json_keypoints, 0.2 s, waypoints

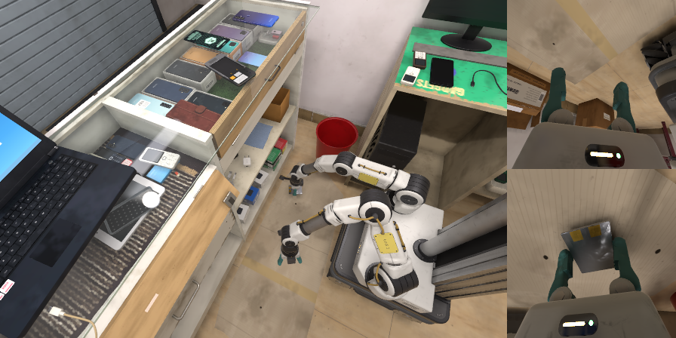R 544 -211 32, 1 0 -100, 41 -91 0, 59. L 398 251 285, -15 23 -96, -85 -53 0, 72. Camera 363 479 1368, 30 -45 -84, -89 -46 -7
{"right": {"points": [543.6, -211.6, 151.8, 528.1, -175.3, 31.8, 560.4, -247.4, 31.8]}, "left": {"points": [415.1, 223.1, 400.9, 358.7, 226.5, 285.5, 436.3, 275.0, 285.3]}}

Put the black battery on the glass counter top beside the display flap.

{"right": {"points": [544.0, -211.7, 155.6, 529.3, -177.5, 35.6, 559.7, -245.3, 35.6]}, "left": {"points": [415.2, 223.3, 400.8, 358.7, 226.6, 285.5, 436.3, 275.1, 285.2]}}
